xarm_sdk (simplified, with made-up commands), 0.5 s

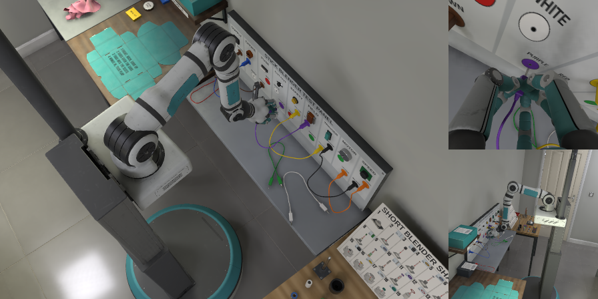R 632 15 145, 73 -12 -68, -36 -90 -23, 6, tips 0 -11 140, 7 -3 138, 5 7 139, -4 13 142, -12 -10 142. Base. Camera -69 -649 1692, 25 38 -89, 75 -66 -7
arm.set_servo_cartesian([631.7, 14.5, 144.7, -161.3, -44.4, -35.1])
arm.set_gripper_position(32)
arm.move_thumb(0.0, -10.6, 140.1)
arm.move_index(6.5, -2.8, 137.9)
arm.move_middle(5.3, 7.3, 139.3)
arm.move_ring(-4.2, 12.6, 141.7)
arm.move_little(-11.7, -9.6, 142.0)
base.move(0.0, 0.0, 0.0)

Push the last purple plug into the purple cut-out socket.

arm.set_servo_cartesian([642.9, 13.1, 144.5, -161.3, -44.4, -35.1])
arm.set_gripper_position(0)
arm.move_thumb(0.0, 0.6, 132.7)
arm.move_index(-8.9, 2.6, 125.7)
arm.move_middle(-6.1, -8.3, 124.3)
arm.move_ring(0.9, -11.4, 124.7)
arm.move_little(9.3, 5.6, 123.0)
base.move(0.1, 0.0, 0.0)
